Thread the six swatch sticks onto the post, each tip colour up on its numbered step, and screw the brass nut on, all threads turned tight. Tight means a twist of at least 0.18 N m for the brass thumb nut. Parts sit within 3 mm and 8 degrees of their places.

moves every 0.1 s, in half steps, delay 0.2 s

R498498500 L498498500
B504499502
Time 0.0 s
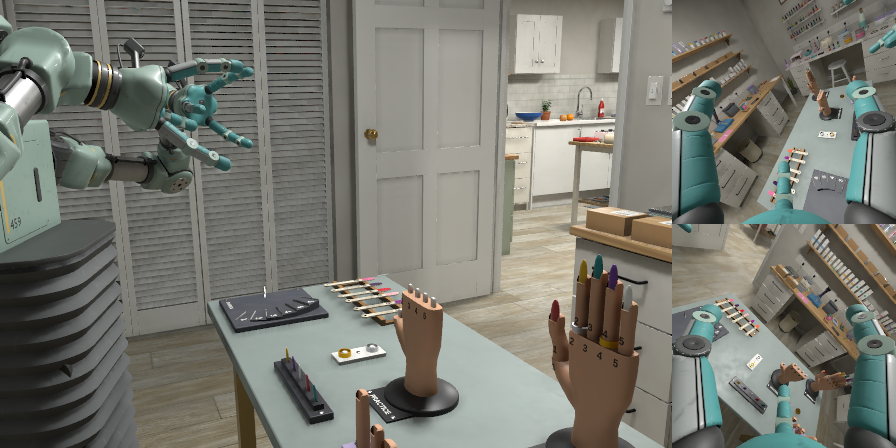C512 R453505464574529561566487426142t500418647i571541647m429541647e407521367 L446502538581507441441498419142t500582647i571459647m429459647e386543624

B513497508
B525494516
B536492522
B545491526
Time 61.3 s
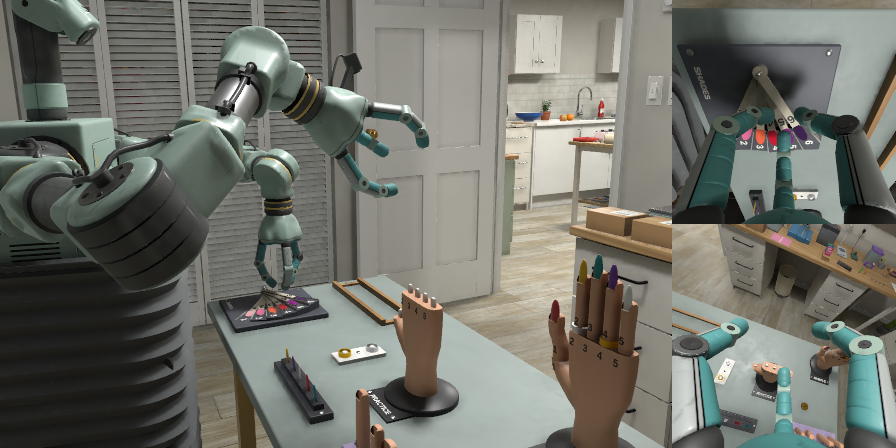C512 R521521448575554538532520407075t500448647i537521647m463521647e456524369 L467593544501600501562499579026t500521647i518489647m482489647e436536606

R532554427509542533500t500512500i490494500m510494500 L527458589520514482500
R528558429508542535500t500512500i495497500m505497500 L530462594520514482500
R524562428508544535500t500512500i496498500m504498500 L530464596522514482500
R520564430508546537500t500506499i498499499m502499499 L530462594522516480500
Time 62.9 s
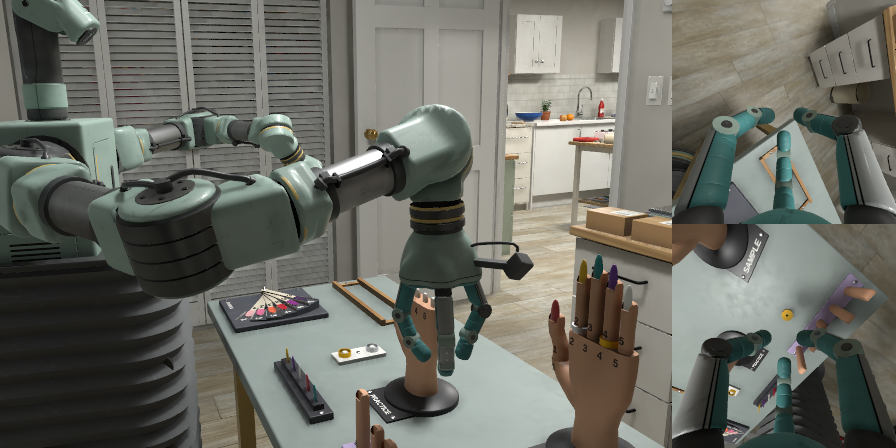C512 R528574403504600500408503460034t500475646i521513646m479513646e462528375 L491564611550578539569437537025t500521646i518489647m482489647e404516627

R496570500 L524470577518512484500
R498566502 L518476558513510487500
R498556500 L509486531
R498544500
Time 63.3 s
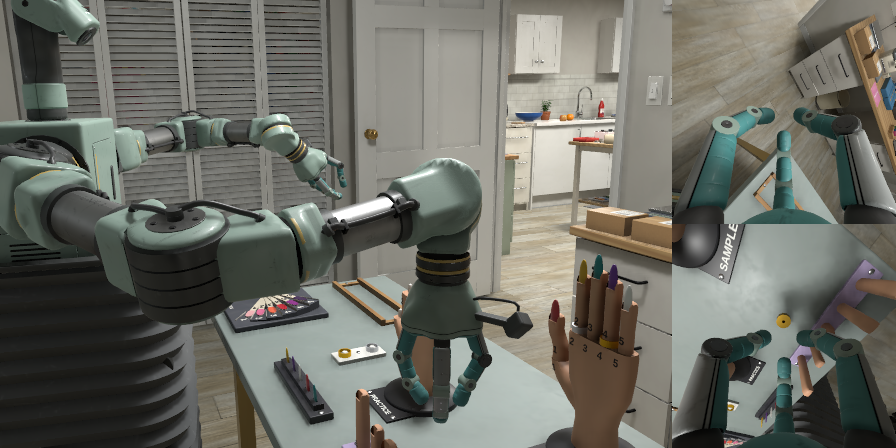C512 R528588403500600500406500465034t500475646i521513646m479513646e463535377 L497558627561567543564427523025t500521646i518489647m482489647e397518630

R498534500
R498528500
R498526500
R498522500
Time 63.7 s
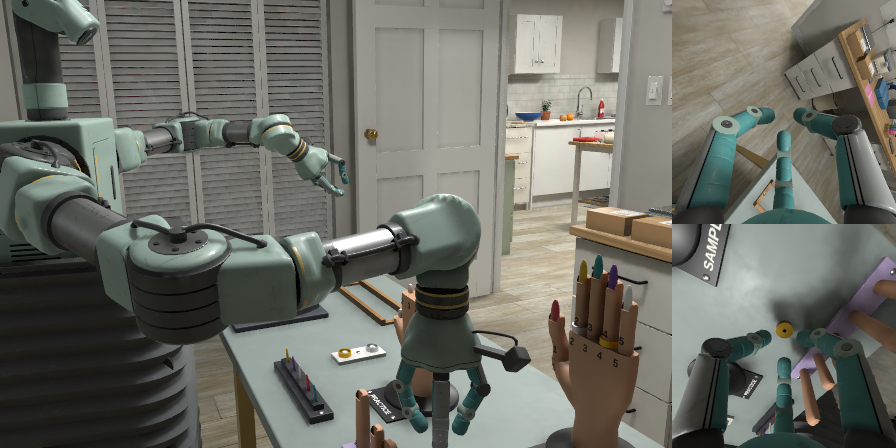C512 R528596403500600500406500465034t500475646i521513646m479513646e462540377 L498556629563565543563425521025t500521646i518489647m482489647e395519631

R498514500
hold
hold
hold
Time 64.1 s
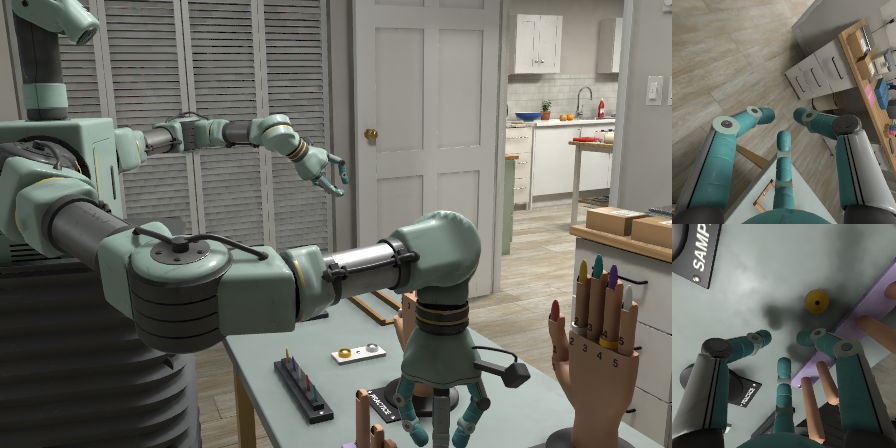C512 R528600403500600500406500465034t500475646i521513646m479513646e462542377 L498557629563565543563425521025t500521646i518489647m482489647e395519631

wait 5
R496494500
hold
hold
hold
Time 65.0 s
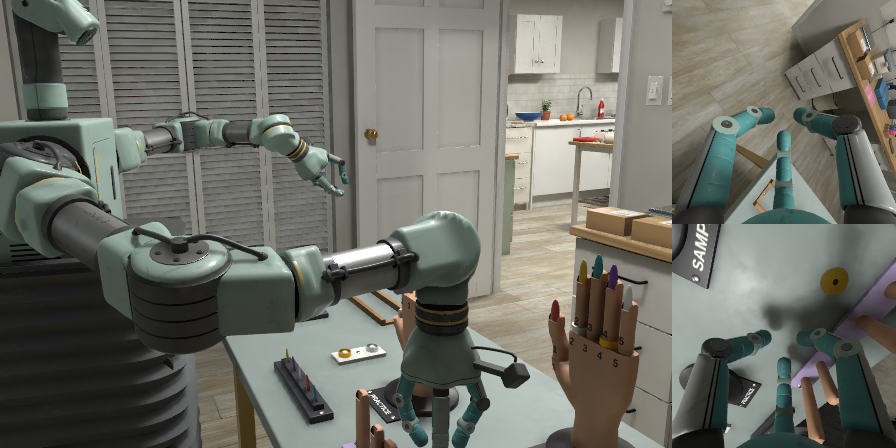C512 R528600403500600500406500465034t500475646i521513646m479513646e462542377 L498557629563565543563425521025t500521646i518489647m482489647e395519631

R505494487
R513490471500502500500
R521488456
R522490448500502500500
R518492446500502500500
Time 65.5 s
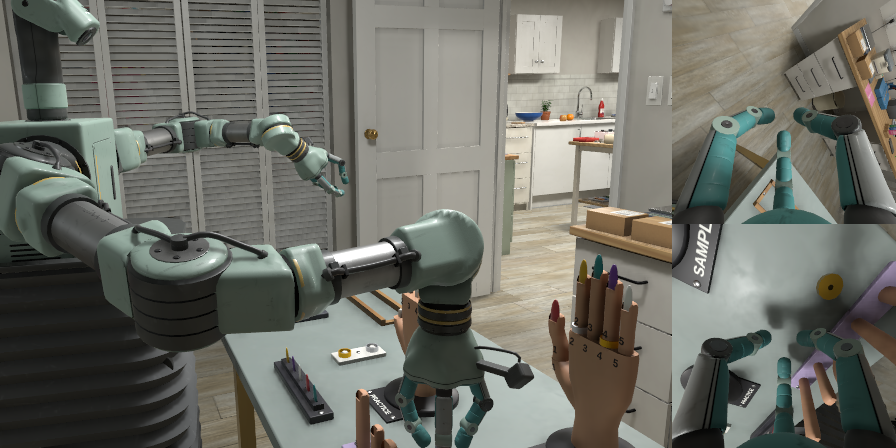C512 R529599400500600500406500465034t500475646i521513646m479513646e462542377 L498557629563565543563425521025t500521646i518489647m482489647e395519631

R514496447e509500511
R507500450498504500500
R501504454
R496508459
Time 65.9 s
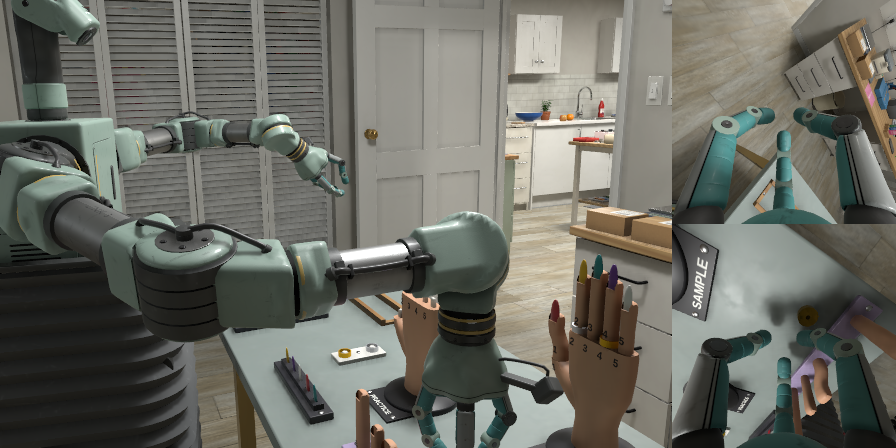C512 R533598391500600501406500466034t500475646i521513646m479513646e463540378 L498557629563565543563425521025t500521646i518489647m482489647e395519631

R494508465
R494504477
hold
hold
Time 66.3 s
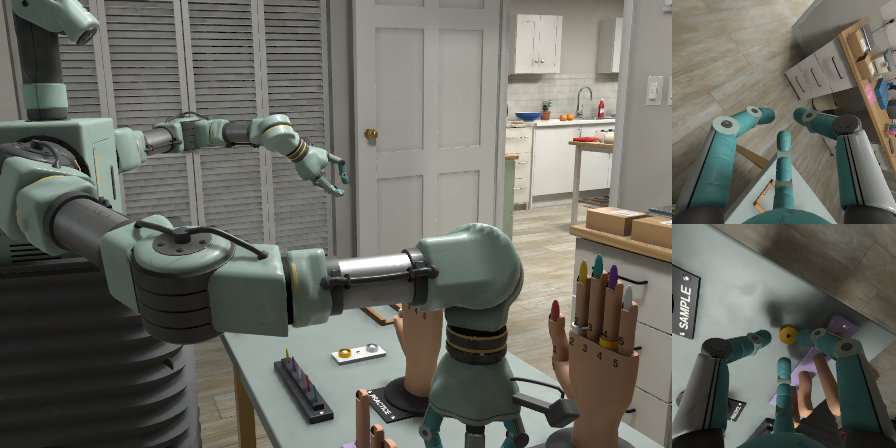C512 R533600383500600500405500468034t500475646i521513646m479513646e463540378 L498557629563565543563425521025t500521646i518489647m482489647e395519631

hold
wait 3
R498510502
R498520502502502498500
R498524502
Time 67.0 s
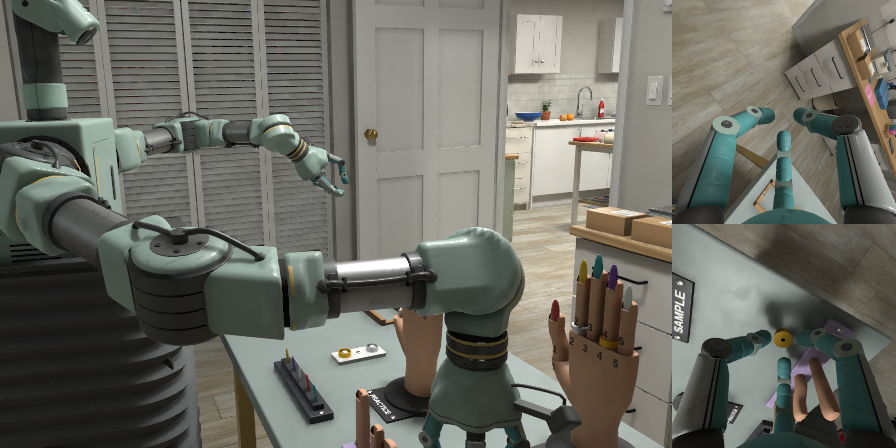C512 R533600382500600500405500468034t500475646i521513646m479513646e462540377 L498557629563565543563425521025t500521646i518489647m482489647e395519631

R500518500
R498512500
R498506502t500504500i497498500m503498500
hold
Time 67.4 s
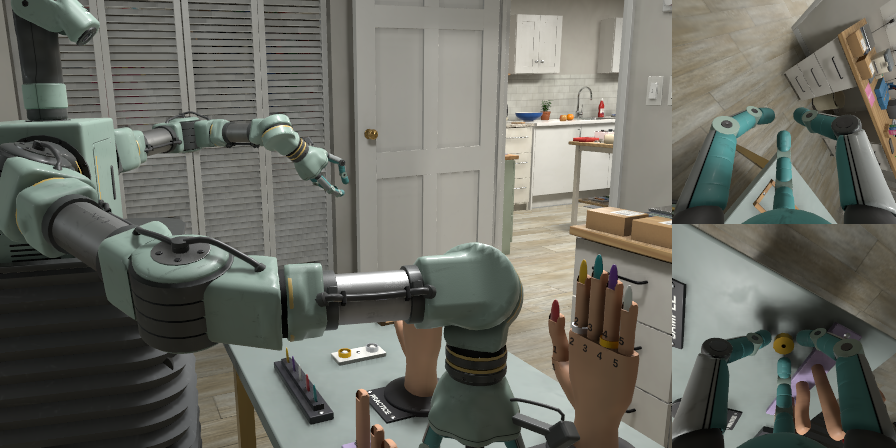C512 R533604382500600501405501468034t500475646i521513646m479513646e462543378 L498557629563565543563425521025t500521646i518489647m482489647e395519631

Rt500505500i497498500m503498500
Rt500505500i497498500m503498500
Rt500504500i497498500m503498500
Rt500505500i497498500m503498500
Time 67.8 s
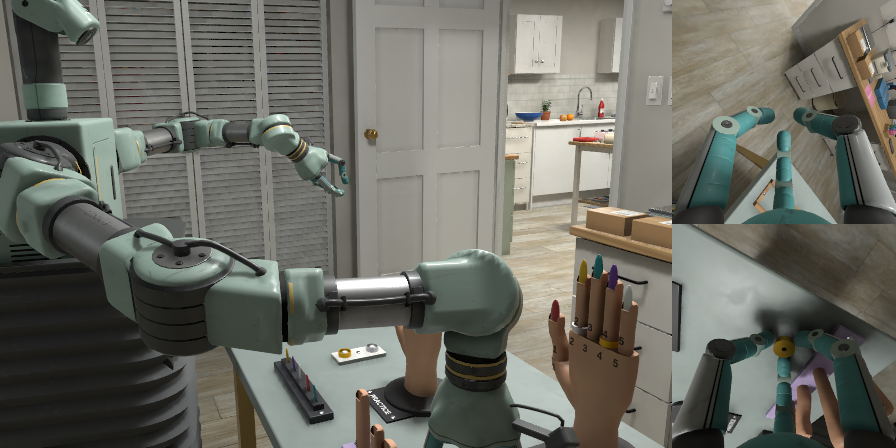C512 R533606382500600501405501468027t500479646i519511646m481511646e462543378 L498557629563565543563425521025t500521646i518489647m482489647e395519631

Rt500501500i500499500m500499500
Rt500504498i495497498m505497498
Rt500507496i490494495m510494495
Rt500510495i488493493m512493493
R498494500t500509496i489493494m511493494
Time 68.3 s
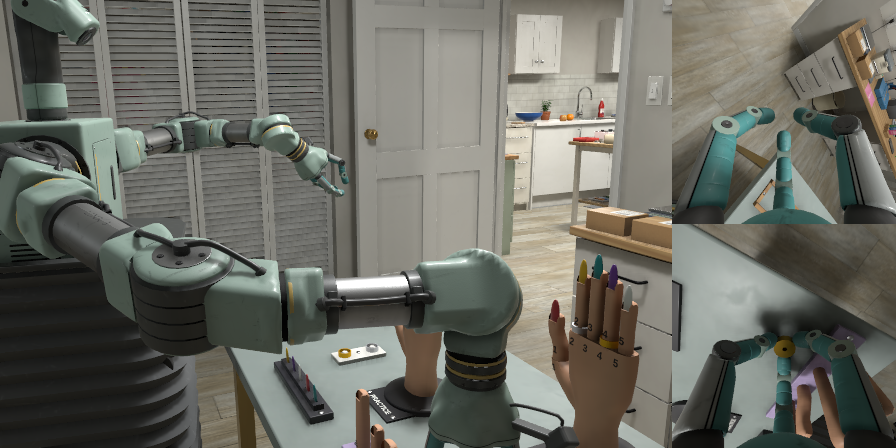C512 R533606382500600501405501468022t500482647i517510647m483510647e462543378 L498556629563565543563425521025t500521646i518489647m482489647e395519631

R498480500
R498460500
R498434500
R496414500
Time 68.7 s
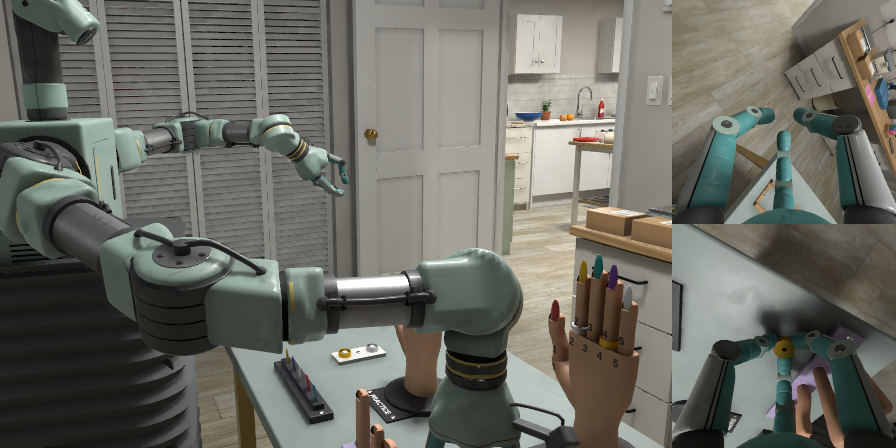C512 R533605382500600501405501468020t500483646i516510646m484509646e462543378 L498557629563565543563425521025t500521646i518489647m482489647e395519631

R496398500
R496392502 L498498500
R491392513500496502500
R483400528500490502500
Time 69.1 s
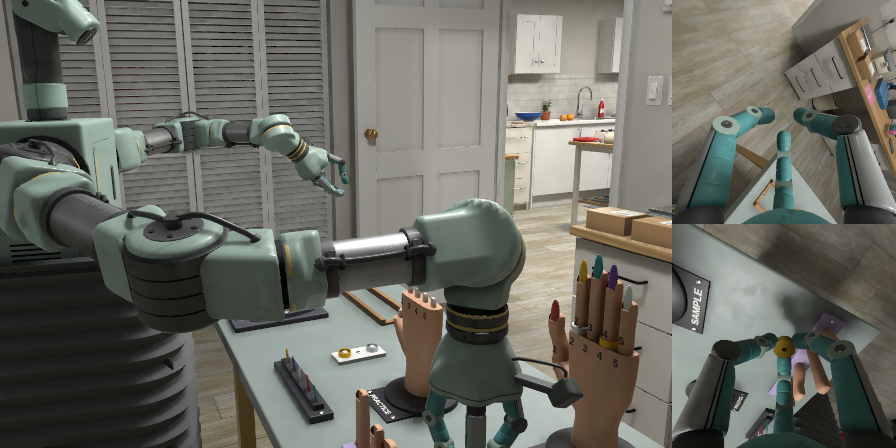C512 R533591382501600501405501468020t500483646i516509646m484509646e462536376 L498556629563565543563425521025t500521646i518489647m482489647e395519631

R465426561500468500500
R448454591500444500500
R434480612500432500500
R431490617500430500500e494508495
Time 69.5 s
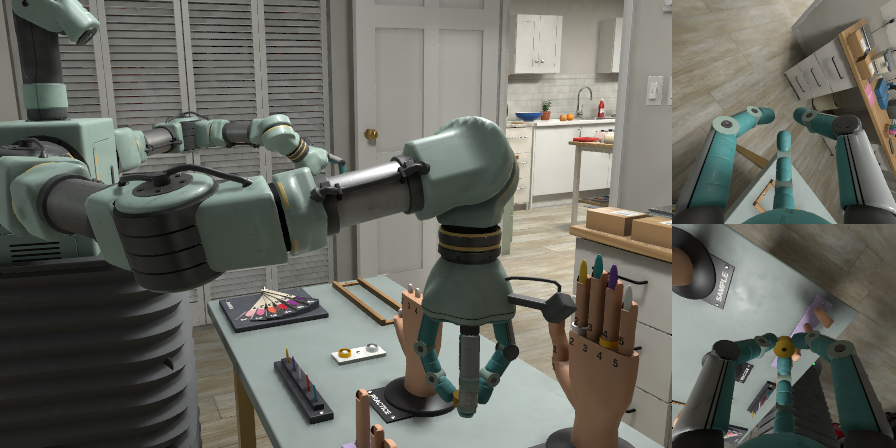C512 R530573387500600501408501461020t500483646i516509646m484509646e461526374 L498557629563565543563425521025t500521646i518489647m482489647e395519631

R431496621500430500500e504514504
R433498622500430500500
R433500622500430502500
R433498620502432502500
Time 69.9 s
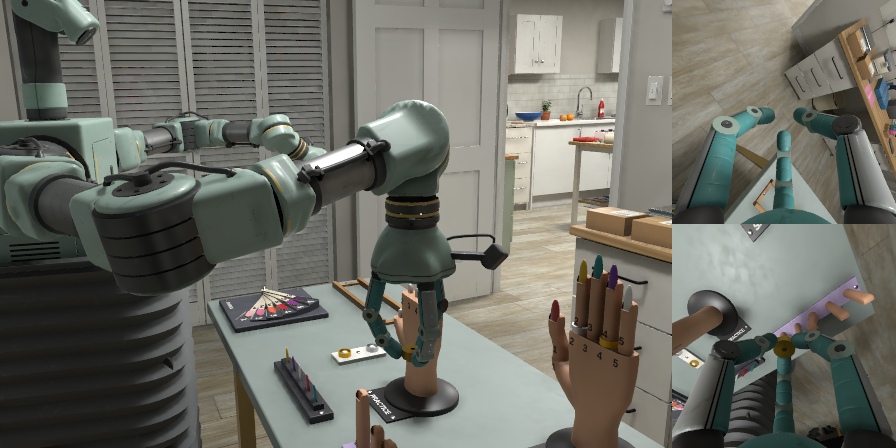C512 R519571408501600500433500426020t500483646i516509646m484509646e459527372 L498557629563565543563425521025t500521646i518489647m482489647e395519631

R433498620502432502500
R433498620502432500500
R433500620500432500500
R435502620500432500500
